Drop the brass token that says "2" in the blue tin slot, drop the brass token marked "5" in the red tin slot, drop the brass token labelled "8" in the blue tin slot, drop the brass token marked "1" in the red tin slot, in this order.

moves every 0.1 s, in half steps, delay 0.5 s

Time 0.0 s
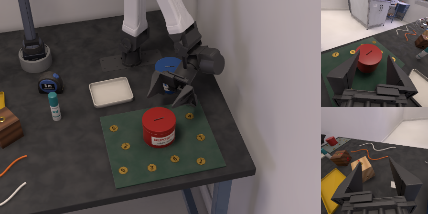C546 R325756477576524440438501421075 L497757499451528418415504552075

hold
L499492498501502496500
L496480493501504490497
L492474483501506480500
L486478475502510469497
L479484469503516457500
L474492468505520452497
L471496469504522447500
L470498473502524447497
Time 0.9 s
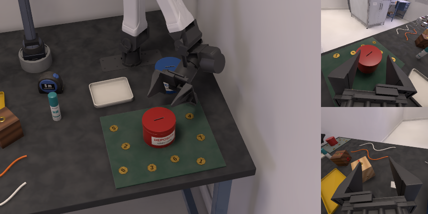C546 R325756477577524440438501421075 L497755498450531419416507554072

L471498476502524447500
L471498478502526447497
L472500480500526446500
L476500483500528446497
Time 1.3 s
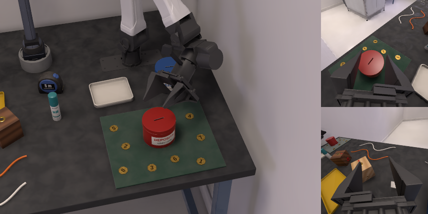C546 R325756477576524440438501421075 L492753492453547426428527563066

L479500484500528446500
L481498485500528448497
L481500486498528448500
L481500486498530448497
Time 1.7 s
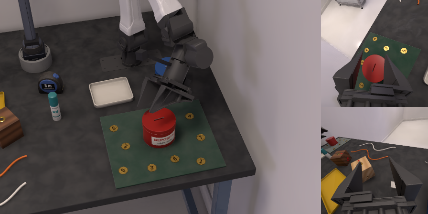C546 R325756477577524440438501421075 L486753488461565434454548575060

L483500487498530448500
L487498488500530448497
L488498491500528448500
L487498488500530448497
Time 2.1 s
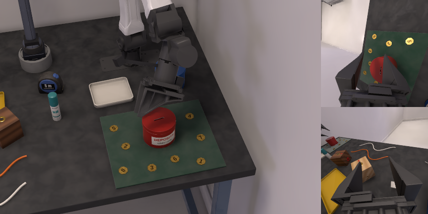C546 R325756477577524440438501421075 L482754485475577441488558581054

L487500488500530448500
L489500487498530448497
L489502487497528449500
L488508484498528448497
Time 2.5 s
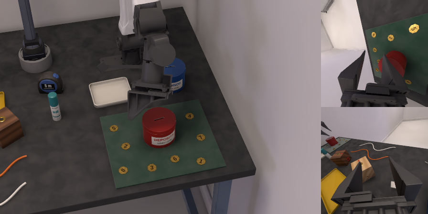C546 R325756477576524440438501421075 L479755482492583444526556579048

L486520484498528448500
L483534485498526448497
L487560494500522454500
L491584504502518463500
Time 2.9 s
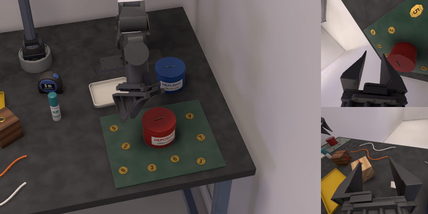C546 R325756477577524440438501421075 L476755480510582444559541570042

L496588514502510476500
L498572516502504486500
L501548513500502494500
L500530508
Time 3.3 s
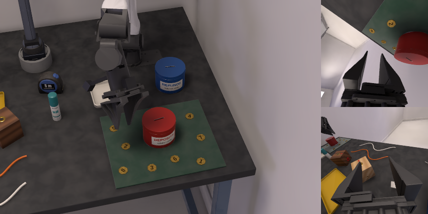C546 R325756477576524440438501421075 L473759477527574439581517556036

L500518506
hold
hold
hold
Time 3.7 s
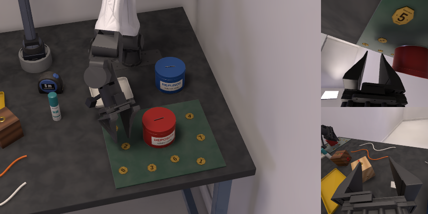C546 R325756477577524440438501421075 L473774479534570438586504551036

hold
L505508505503498497500
L508510508507498496500
L508512510509498496500
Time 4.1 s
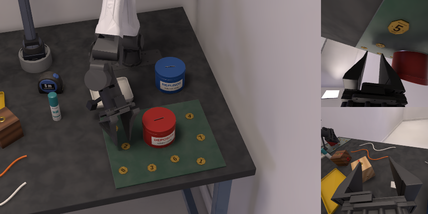C546 R325756477577524440438501421075 L473777480534570437586504551036

L504514507507498496500
L505518505507498496500
L505520505507498498500
L503518505506500500500
L499514504504500499500
L499516510506500500500
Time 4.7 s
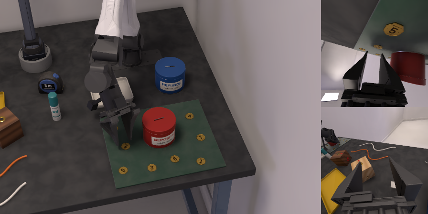C546 R325756477577524440438501421075 L474778482536572440585501552036

L502520517511500499497
L499522518
hold
L503522519510500501497
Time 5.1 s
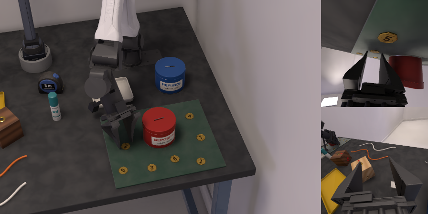C546 R325756477576524440438501421075 L474782483537574443585497553036

hold
hold
hold
hold
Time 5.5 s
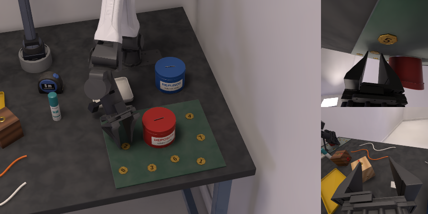C546 R325756477576524440438501421075 L474782483537574444585497552033

L503500503502498499500
L506484487494498498500
L506486487
L502498494500498500500
L500512508506500500500
L500524516512500501500
L502522515510500501500
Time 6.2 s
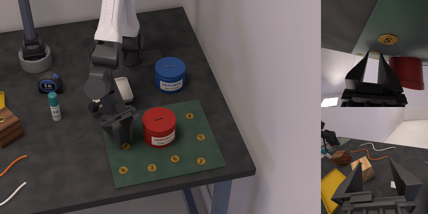C546 R325756477577524440438501421075 L474782482537573443585497553030

L500520515
L500520515508500500497
hold
hold
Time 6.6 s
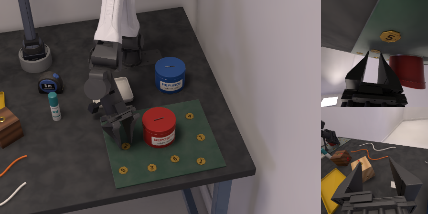C546 R325756477577524440438501421075 L474782482538574444585497553030

L502520515508502500497
L502520515
L502520517510500501497
L502520517
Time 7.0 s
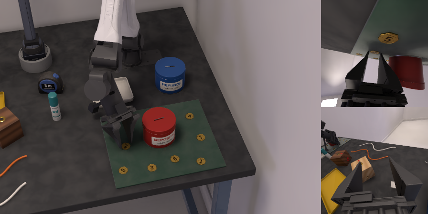C546 R325756477576524440438501421075 L474782482538574445585496553028

hold
L502520517511502499496
L502520517511502499509
hold
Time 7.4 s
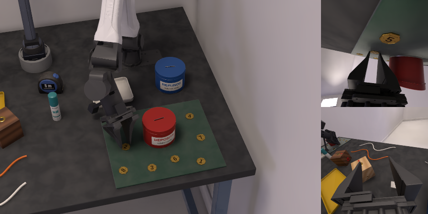C546 R325756477577524440438501421075 L474782482538574444585497553024

hold
hold
hold
L502520517510500501510
L502520517510500501507
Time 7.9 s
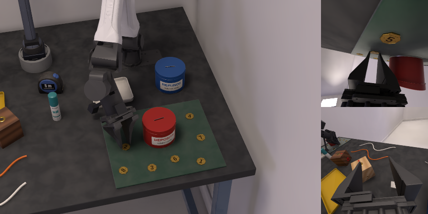C546 R325756477577524440438501421075 L474782482538574444585497553023

hold
hold
hold
hold
hold
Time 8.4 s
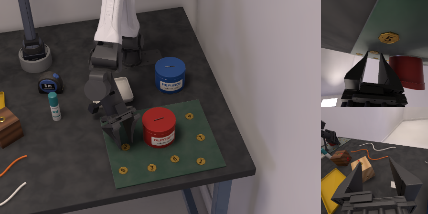C546 R325756477576524440438501421075 L475782482538574445584497554034

hold
L501500502500500500500
L503482488494498500500
L503486488494498500500
L503498497500498500500
L501514511506500500500
L501526521512500501500
L501524519510500501500
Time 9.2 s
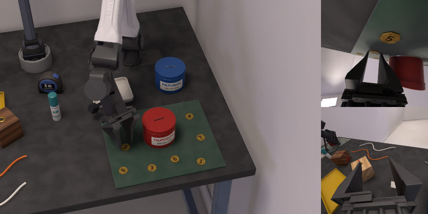C546 R325756477577524440438501421075 L475781481538573444584498554031

L502520515
L502520515508500500497
hold
hold
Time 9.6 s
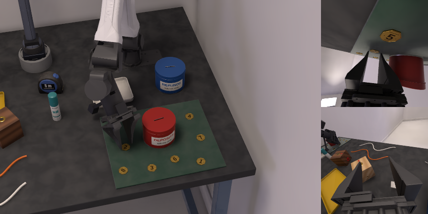C546 R325756477577524440438501421075 L475782482538574445584497554031

L504520516508500500497
hold
L502522517510500501497
hold
hold
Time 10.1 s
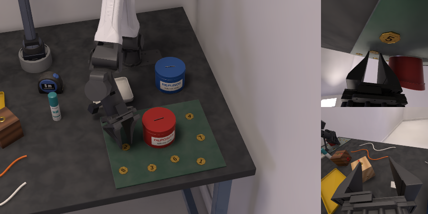C546 R325756477577524440438501421075 L475782482538574445584497554028

hold
hold
L501494504504500499497
L500466494500500500500
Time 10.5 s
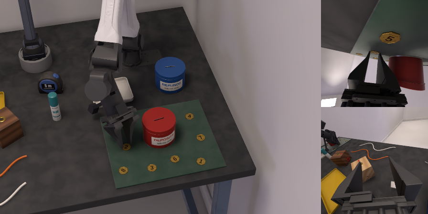C546 R325756477576524440438501421075 L475782482538574445584497554024

L506434487502500501500
L509410488504502499500
L525394507512504495500
L544396535522508494500
L563414565535510493500
L571438588543510493500
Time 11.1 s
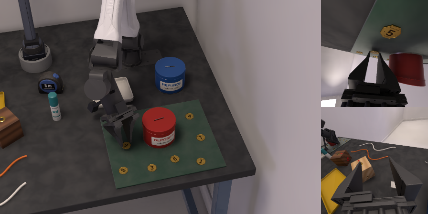C546 R325756477577524440438501421075 L475779481539574446584496554023

L572462607551512495500
L570478615554514500500
L562488614554514508500
L553494610552514514500
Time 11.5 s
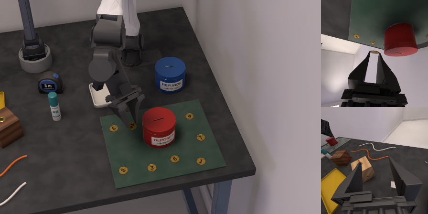C546 R325756477576524440438501421075 L481760485539579453586487550023

L542502605551514520500
L536508605551512524500
L524514602548510530500
L514518601546510535500
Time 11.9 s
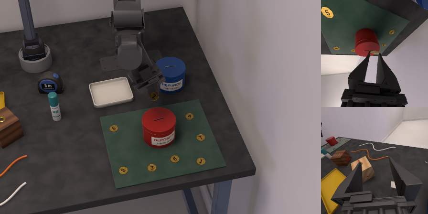C546 R325756477577524440438501421075 L496754506538590481589470535023

L505518588540508536500
L501518573534506536500
L498516553527502530500
L496516538520500524500
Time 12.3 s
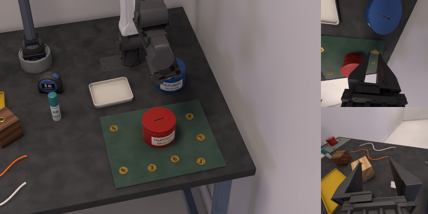C546 R325756477576524440438501421075 L504754527525596512595474517023

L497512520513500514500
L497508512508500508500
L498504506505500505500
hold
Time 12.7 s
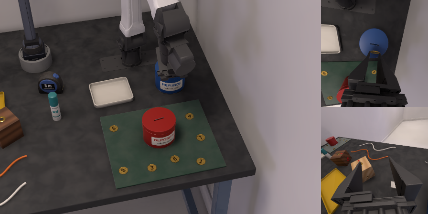C546 R325756477577524440438501421075 L505758543503594535600494508023

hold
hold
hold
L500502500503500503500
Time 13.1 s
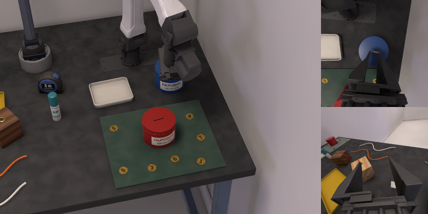C546 R325756477576524440438501421075 L505760546495591542600501508023

L501506496505500504500
L501506496
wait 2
L501500498502500501500
hold
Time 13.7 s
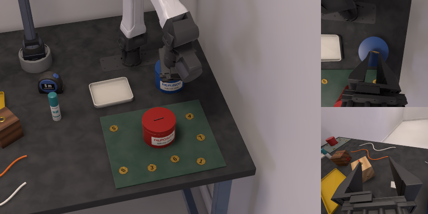C546 R325756477576524440438501421075 L505760546495590543600502507023

hold
hold
hold
hold
L501502498
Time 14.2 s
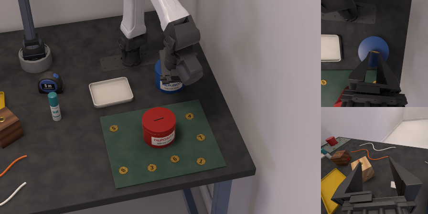C546 R325756477577524440438501421075 L505761546494589545600503507023

L501504498502500501500
L502504499504500501500
L500504500503500503500
L500506500505500504500
L500506500
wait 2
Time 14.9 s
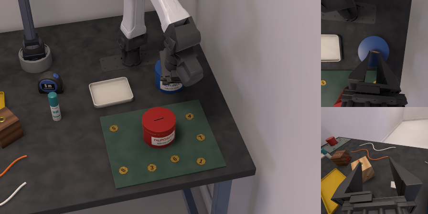C546 R325756477576524440438501421075 L505761546494589546600503507023

L500500500502500501500
hold
hold
hold
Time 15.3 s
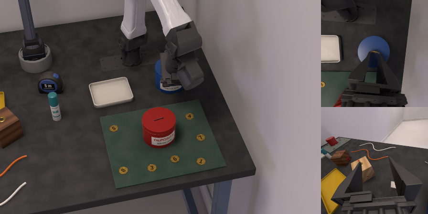C546 R325756477577524440438501421075 L505763546492587548600505508023

L500500500500500500513
hold
hold
hold
L501498498
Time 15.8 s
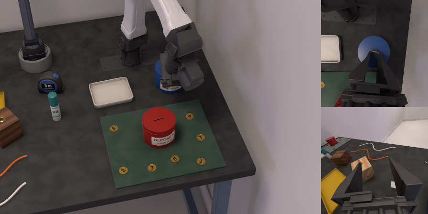C546 R325756477576524440438501421075 L505763546492587548600505508023

L502494499
L504494499
L502496499
hold
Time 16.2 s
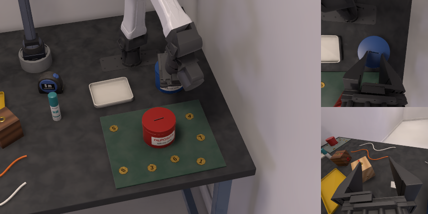C546 R325756477576524440438501421075 L505763546492587548600505508036

hold
L503492497495504496500
L505482491488508491500
L502472478483518487500
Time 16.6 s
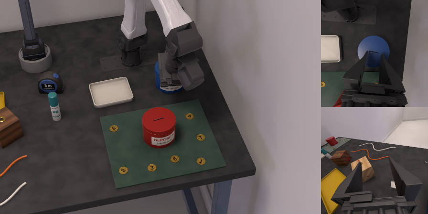C546 R325756477577524440438501421075 L506762546492587548600505508036

L498468462481530486500
L489472441483542487500
L481480424488550491500
L468490412494556492500
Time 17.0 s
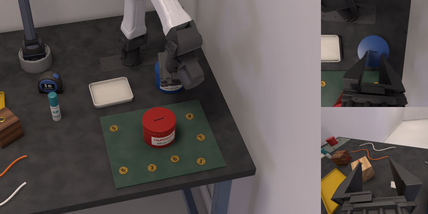C546 R325756477577524440438501421075 L506761546494588547600504506036

L459500408500558494500
L446510409504558495500
L439518411505558495500
L428526416507556496500
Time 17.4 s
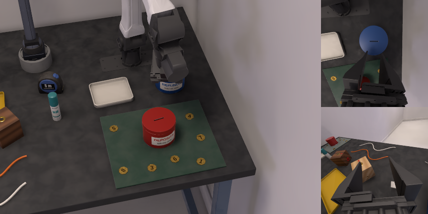C546 R325756477576524440438501421075 L504756537510593536599495484036

L420534422509554496500
L415544433512552495500
L415550446512548493500
L420556457512540493500
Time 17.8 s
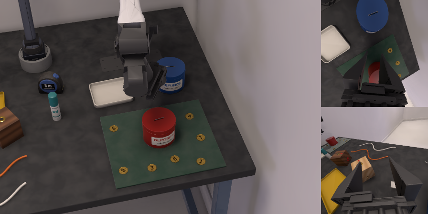C546 R325756477576524440438501421075 L496757519527592528585492447036

L428560466512534495500
L448556479509524496500
L468548489507514496500
L483534495505508497500
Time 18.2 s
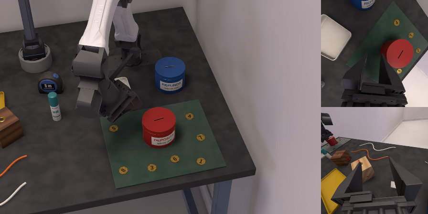C546 R325756477577524440438501421075 L480764504539589522560494420036

L493522496
hold
hold
L500504500502500499500
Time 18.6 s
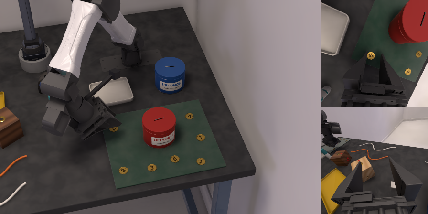C546 R325756477576524440438501421075 L468775499546587520542499409036

hold
hold
hold
L499506502502502499500
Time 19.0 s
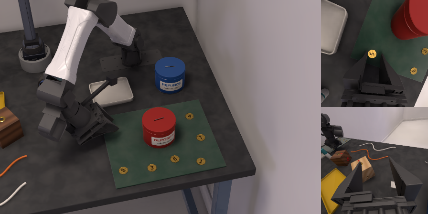C546 R325756477577524440438501421075 L466778499547586520540500409036

L498512506505502497500
L500514508507500498500
L500514506507500498500
L500512506
L501512504505500497500
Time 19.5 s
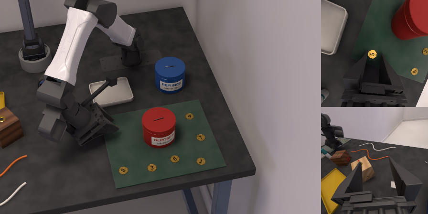C546 R325756477576524440438501421075 L466778499547586521541501409036

L498514501502500499500
L496516499501500502500
L494516498
L492516498499500504497
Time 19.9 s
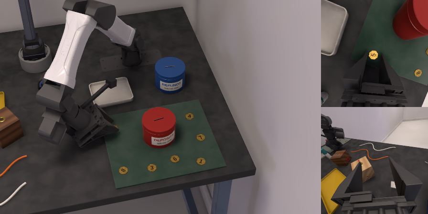C546 R325756477576524440438501421075 L466780499548585524540503408036

hold
L494516498499500502497
hold
hold
